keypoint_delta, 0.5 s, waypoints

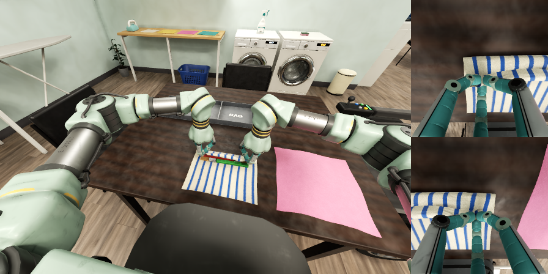R 183 484 365, 0 100 0, 74 0 -68, 6, tips 0 -17 144, 7 -2 147, -7 -2 147. L -16 484 410, 0 100 0, 95 0 30, 5, tips 0 15 143, 8 1 145, -8 1 146. Base. Camera 536, 0 70 72, 100 0 0

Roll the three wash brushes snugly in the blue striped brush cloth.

R494520471496500501504500495t500498501i506510498m495510498 L494520471507500500493500496t500505503i506491500m494491500 B500500500
